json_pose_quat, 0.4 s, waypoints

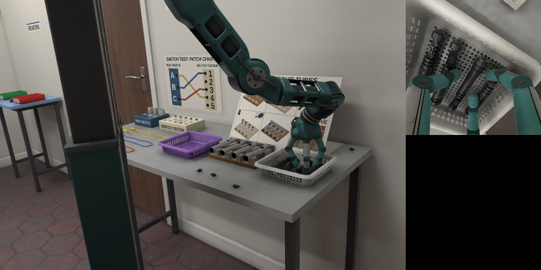R 482 107 25, 0 0 -100, 57 -82 0, 49, tips 0 -33 153, 28 16 152, -28 16 152. Base. Camera -9 -818 458, 17 94 -29, 98 -20 -8
{"arm": {"position": [0.482, 0.107, 0.025], "rotation": [0.001, -0.955, -0.296, 0.001], "gripper": 0.049, "thumb": [0.000, -0.033, 0.153], "index": [0.028, 0.016, 0.152], "middle": [-0.028, 0.016, 0.152]}, "base": [0.000, 0.000, 0.000]}

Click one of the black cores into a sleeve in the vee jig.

{"arm": {"position": [0.482, 0.107, 0.023], "gripper": 0.044, "thumb": [0.000, -0.030, 0.152], "index": [0.025, 0.014, 0.152], "middle": [-0.025, 0.014, 0.152]}}
